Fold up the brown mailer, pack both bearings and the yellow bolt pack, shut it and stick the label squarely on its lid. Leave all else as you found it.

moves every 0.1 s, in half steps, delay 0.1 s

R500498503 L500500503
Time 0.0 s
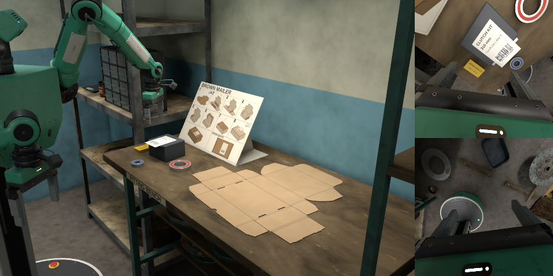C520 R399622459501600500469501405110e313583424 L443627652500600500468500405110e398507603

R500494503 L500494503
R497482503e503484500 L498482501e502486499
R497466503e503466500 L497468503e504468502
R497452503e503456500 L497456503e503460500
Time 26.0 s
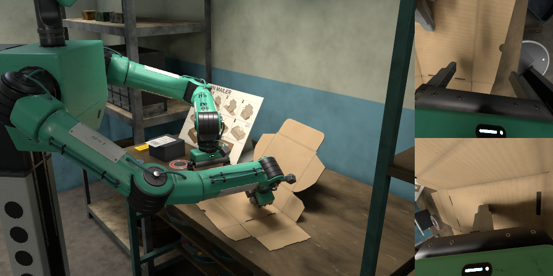C520 R538663544487577562532562429000e466608462 L502652542503600501409503459110e489594632

L498524501502500493500
L500506503500500497500
hold
hold
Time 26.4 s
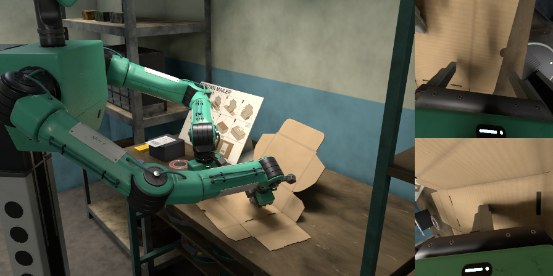C520 R538663544487577562532562429000e466608462 L502656542506600503409507459110e488595632

L500500500
hold
hold
L501502502
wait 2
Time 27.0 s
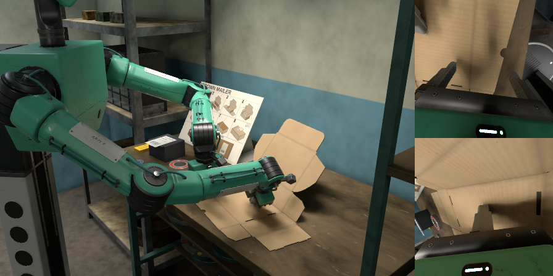C520 R538663544487577562532562429000e466608462 L502657542506600503409507459110e488596632

hold
L504522502500498500500
L508544504e495514497
L507542502500496500500
L506522500
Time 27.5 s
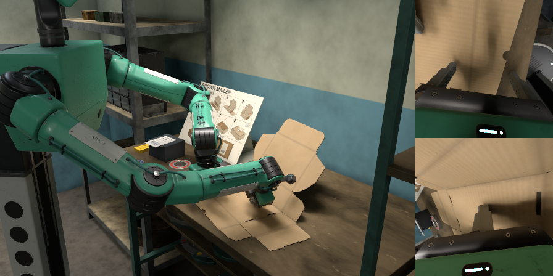C520 R538663544487577562532562429000e466608462 L503663542506600503409507458110e487598631

L507508502
L511504507
L515504508
L515504508
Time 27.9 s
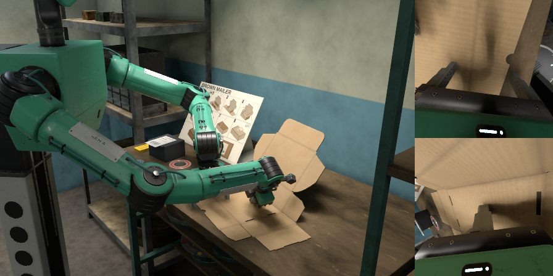C520 R538663544488577562533562429000e466608462 L504664542505600502410506457110e487598632

L515504508
L511502507
L508496506
L508488506503498495500
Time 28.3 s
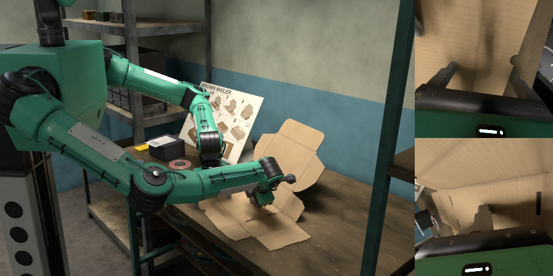C520 R538663544488577562532562429000e466608462 L506664543505600502410505457110e487598632

L508476504504498489500
L510464505507500484500
L514452507511500475500
L518444509512498471490
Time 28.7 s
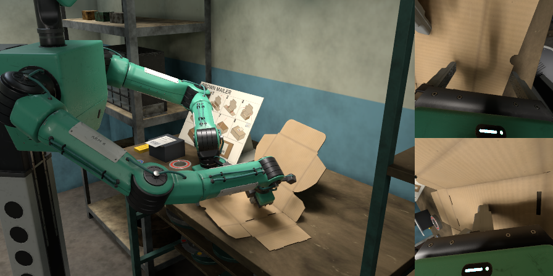C520 R539663544488577562532562429000e466608462 L507659544513599506411514458110e489594631

L516444507512500474500
L519450510512500480470e515462490
L527470514503500497500
L535490517493500516461
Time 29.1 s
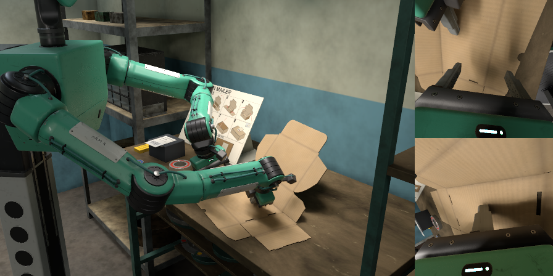C520 R539663544488577562533562429000e466608462 L511648546529595514415532459070e492587631

L541508520488500526500
L542518522486500527481
L540526519490500522500
L535530517493500514500
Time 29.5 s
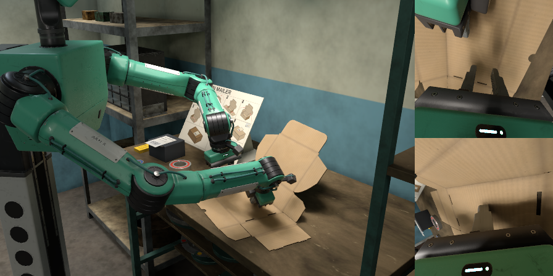C520 R539663544488577562532562429000e466608462 L520650550511599506411512457030e490589636

L530532514495500507500
L523530512
L511518507
L500502500
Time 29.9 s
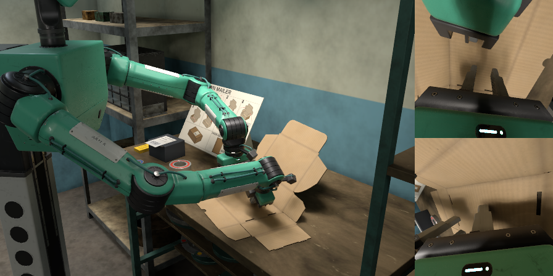C520 R539663544488577562532562429000e466608462 L526657553506600503410507457030e489591637

L486482493
L473466486
L459464480
L448472476e505492490
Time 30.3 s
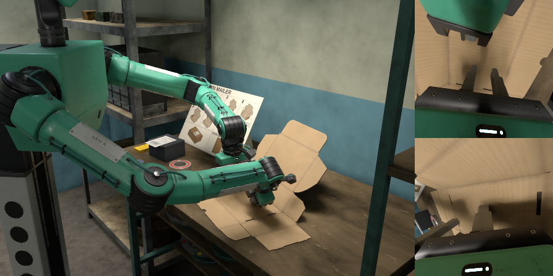C520 R539663544488577562533562429000e466608462 L521651550507600503410507457030e489590637

L440484472e504498486
R496512498 L438490474e503502485
R496496498 L453476490500500503500
R495480497493500498500 L462460511498500504535
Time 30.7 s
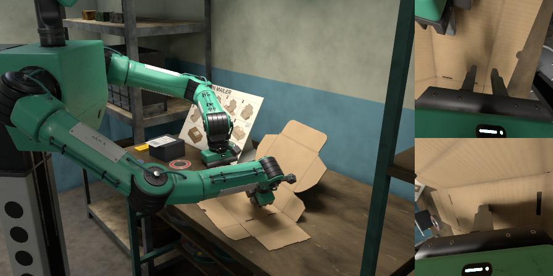C520 R539662544488578562532562429000e466608461 L510649545507600503410507457030e490589635

R493480482475498492500e514466483 L444462527498500504500
R491488468456496485540 L418476536498500504500
R490496454445496481540 L404490542
R488500452443494483540 L406498543498500504500
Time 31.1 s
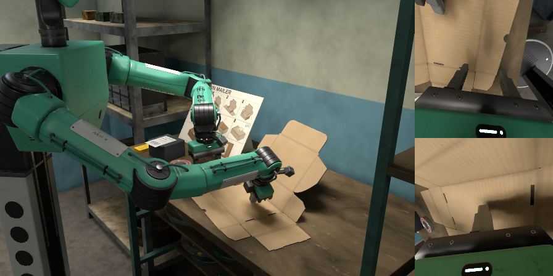C520 R537660539493590542538541417010e469599457 L496642552504600501410504457065e487589644

R492502457443494483531 L417508544500500506500
R495502470449496483500 L433516544500500506500
R496516485468498490500 L454520542e478506542
R496530495 L473518533498500504500
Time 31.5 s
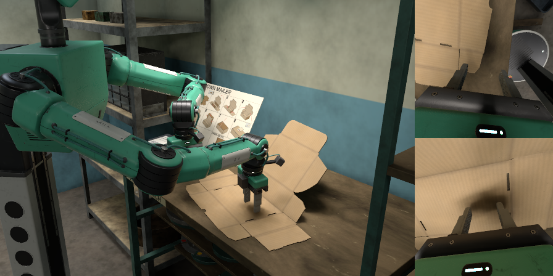C520 R536661531505600504543502410052e472592459 L480644561502600500410502457065e482592654

R497530497 L489510518
R497524497
R497526497
hold
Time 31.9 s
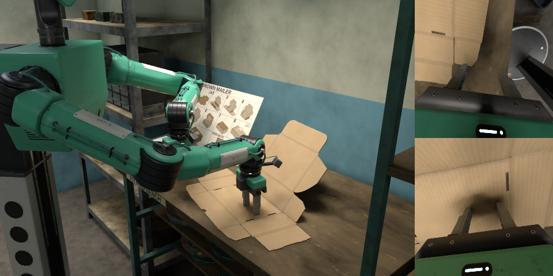C520 R536664531505600503543500410052e472593460 L478646565500600499410500457065e481592657

hold
hold
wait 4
L500498497
hold
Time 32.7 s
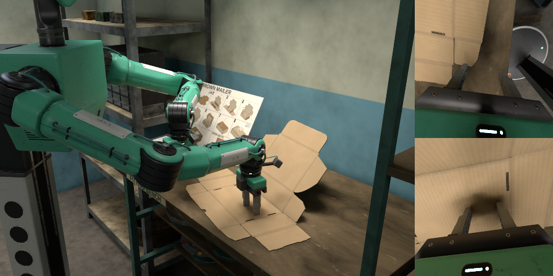C520 R536664531504600502543500410052e472593461 L478646564500600500410500457065e481592657

hold
hold
R499504498e502494499 L520498483502500499540
R499482498502500499460 L543496464503500497540
R501468502517500504460 L558494445502500496535
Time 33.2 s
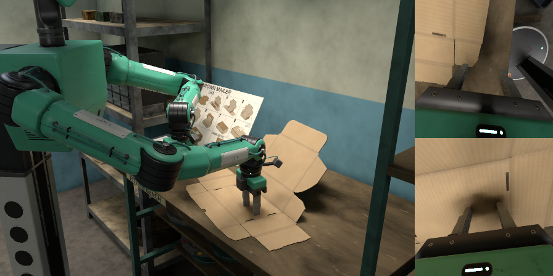C520 R536663531504600502543500410051e473592460 L481646562501600500410501457086e483592652

R502464509535502510460 L566492436
R505474525542504512480 L572494431502502496500
R506486545543504513500 L572504434502502496500
R506496550543502513500 L558526448500500494500
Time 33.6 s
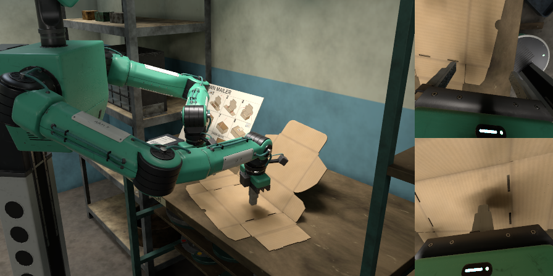C520 R538657535497596526541525412000e470596457 L496645548503600502409503458110e489591638

R505502546542502512500 L540548466500500494500
R501502536542504512500 L517552483500502494500e501514476
R501502526539504512500 L503542495500502494500e498512488
R499520511525502508500 L498522501
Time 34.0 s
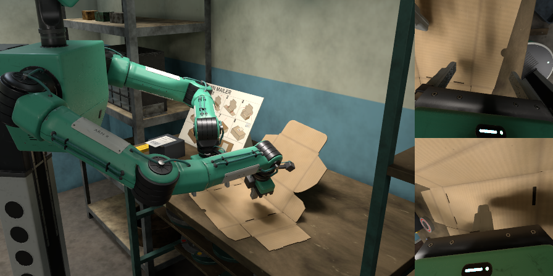C520 R539658543488583555535555424000e468604461 L504655542506600503409506458110e489594632

R498536504
R497536503 L497500503
R498524501
R497522500
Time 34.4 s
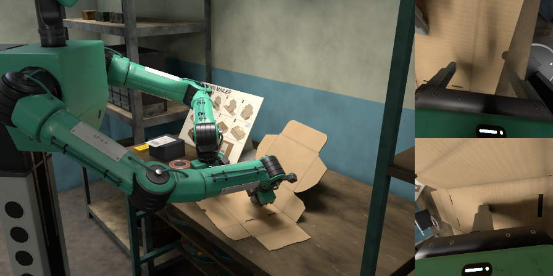C520 R539663544487578562533562429000e467607463 L503656542507600503409507458110e489594632

hold
hold
hold
L500500500
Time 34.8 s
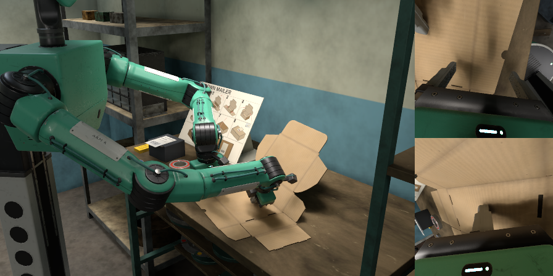C520 R539663544486577562533563429000e467608463 L503657542507600503409507458110e489594632

hold
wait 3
L503524503
L507546505
L507540505
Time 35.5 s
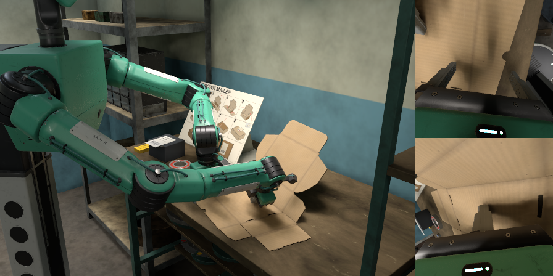C520 R539663544486577562533563429000e467608463 L504662542506600503409507458110e488597632

L505522503
L505508503
L510506505
L515506508
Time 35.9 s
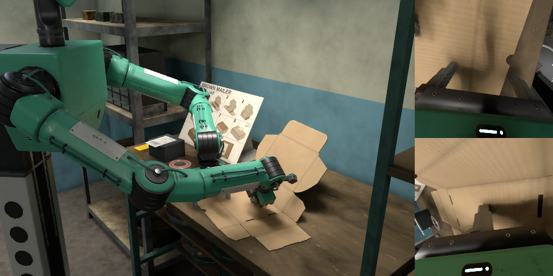C520 R539663544487577562533563429000e467608464 L505664543505600502409506459110e487598632

L519504510
L515504508
L511502507
L510498505
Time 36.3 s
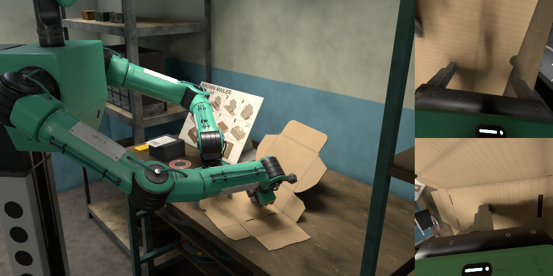C520 R539663544487577562533563429000e467608464 L506664543505600502409505458110e487598633

L510490505
L511476507505500488500
L514464507509498482500
L516452507511498475500
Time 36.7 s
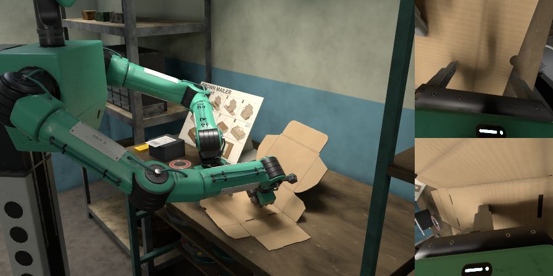C520 R539663544487577562533563429000e467608464 L507660544510599505410512459110e488595632

L521444509512500471490
L523442509512500471500e517458489
L522452510510500478463e513462491
L529468512500500497500
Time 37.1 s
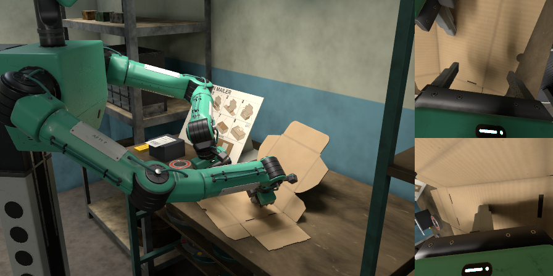C520 R539663545487577562533563429000e467607464 L512649546529595513414532460079e492587630

L535490517493500516461
L541508520488498526500
L542520522486500527481
L540528519490500522500
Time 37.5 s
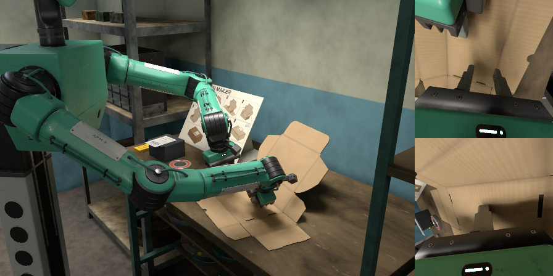C520 R539663545487577562533563429000e467607464 L521650550511599505410512458030e490588636

L538530517494500515500
L530532514
L523528509498500501500
L512518505
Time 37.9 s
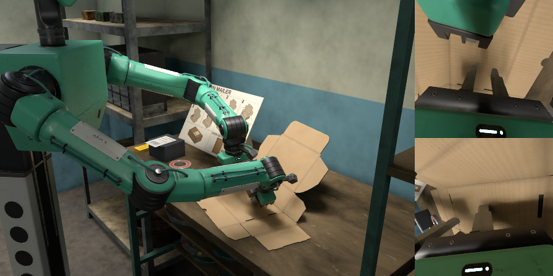C520 R539663545487577562533563429000e467607463 L527656553506600503409507458030e489590637

L501502502
L488484495
L474468488
L458466481
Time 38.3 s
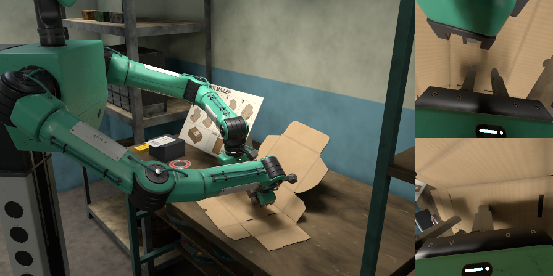C520 R539663545487577562533563429000e467607463 L524653552507600503409507458030e489590637

L447472477e505492493
L441484474e505496488
R496518498 L442490475
R494498500 L453476490500500503500
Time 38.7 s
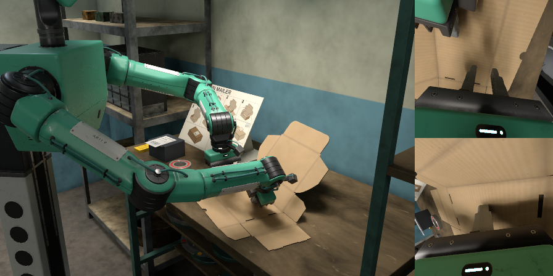C520 R539663545487577562533563429000e467608463 L512649546507600503410507458030e490589635

R495480497493500498500e507482489 L462460511498500504535
R493480482474498491500 L445462528498500504500
R492486465455498483540 L416476537498500504500
R487496454446498483540 L403490543498500504500
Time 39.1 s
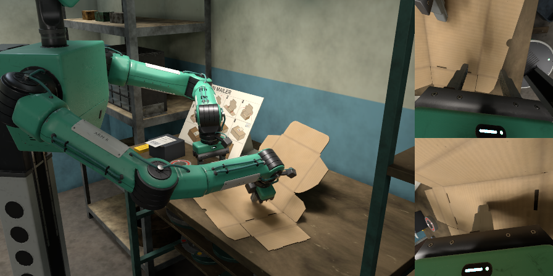C520 R538660541491588547537546419000e468601459 L500643551504600502409505458065e488588642

R487500448443498483540 L406498543498500504500
R491502455443496483540 L418508546e479508547
R496502467447496484540 L432516547500500506500
R497516484467498489536 L454520542
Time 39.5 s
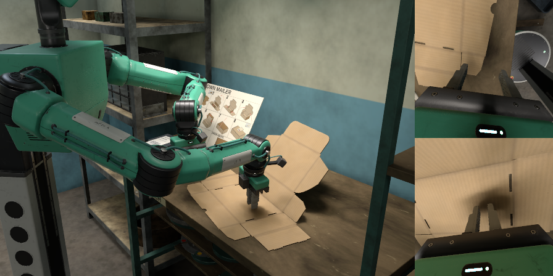C520 R537661531503600507542505409038e472592459 L482644561502600500409502458065e483590653

R496530495e504502517 L473518533498500504500
R495530497 L486512517
R497524497 L495504504
R497526497498500501500
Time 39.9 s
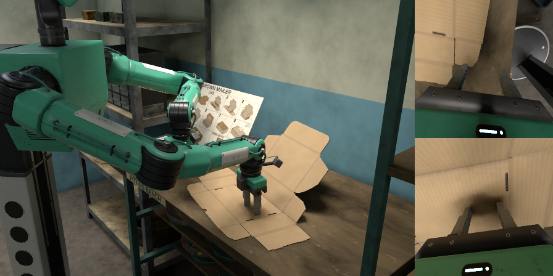C520 R537664531506600503542500409053e473592460 L479646566501600500409500458065e480591658

hold
hold
hold
hold
hold
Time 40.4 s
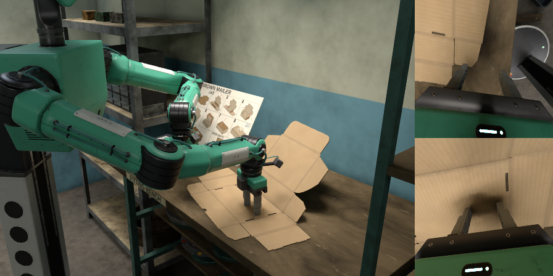C520 R537664531504600502542500409053e473592461 L479646565500600500409500458065e480591658

hold
L502498499
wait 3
R497502497 L520498480502500499540
R499482498503500500460 L540496461503500497540
R503468503518502503460 L557494444502500496531
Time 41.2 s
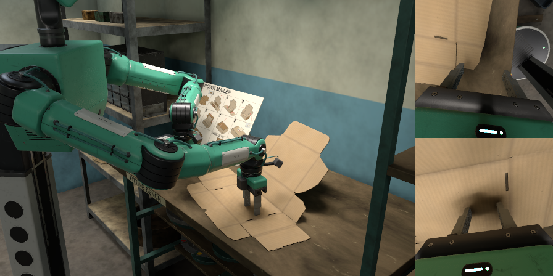C520 R537663531504600503542501409045e473592460 L484646562501600501409501458101e483591653

R502464509533502508460 L565492434502502496500
R504474526542502512477 L570494431502502496500
R506486545543504513500 L569502433500500494500
R507496549542504512500 L555526448500500494500
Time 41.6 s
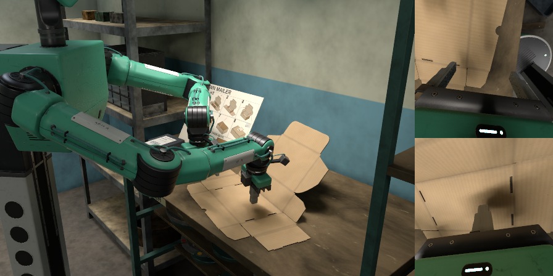C520 R538657536496595531539530413000e471596458 L499646547503600502409504459110e489590638

R505500546542502512500 L537548466e506514458
R503502537543502513500 L517550483502502496500
R501504526539504512500 L503540495500502494500
R498520513524504506500 L498524501
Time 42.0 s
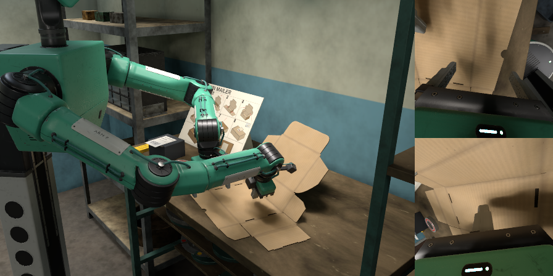C520 R540658544488581558533558426000e468604461 L504655542506600503409507460110e489593632

R497536505e496516517
R498536501502500499500
R499524498
R499522498
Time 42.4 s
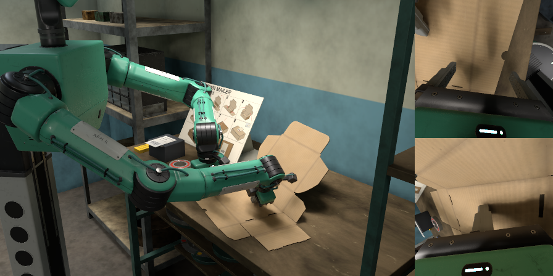C520 R540663545488578562532562428000e467607463 L504656542507600503409507460110e489594632

hold
hold
R499520498497500500500 L500500500
hold
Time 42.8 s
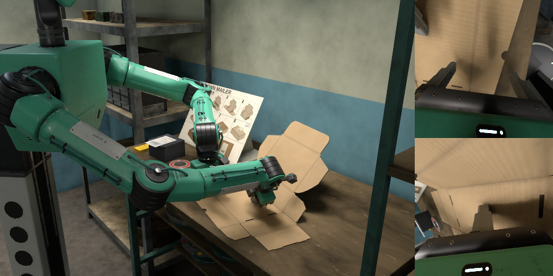C520 R540663545488577562532562429000e467607463 L504657542507600503409507460110e489594632

hold
hold
hold
L500500503
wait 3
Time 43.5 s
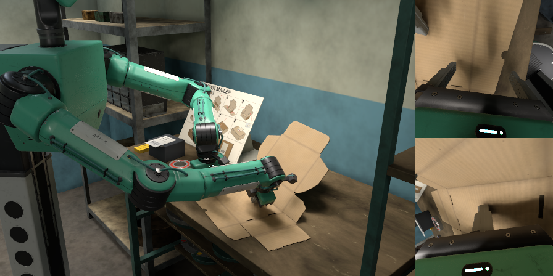C520 R540663545487577562532563429000e467607463 L504657543507600503409507460110e489594632

L504524502
L507546502
L504544502
L504524502
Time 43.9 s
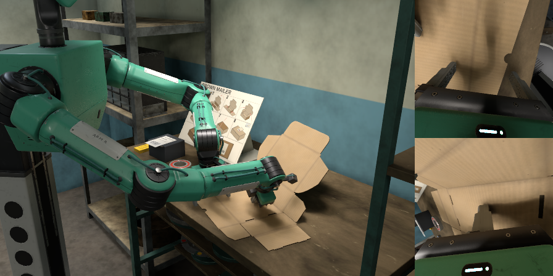C520 R540663545487577562532563429000e467607463 L505664543506600503409507460110e488597632

L501510502
L501510502
hold
hold
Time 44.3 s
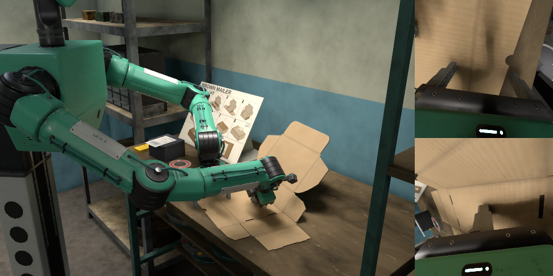C520 R540663545487577562532562429000e467607463 L505664543505600502409505460110e488598632

L507506505
L514504507
L519502510
L522502510
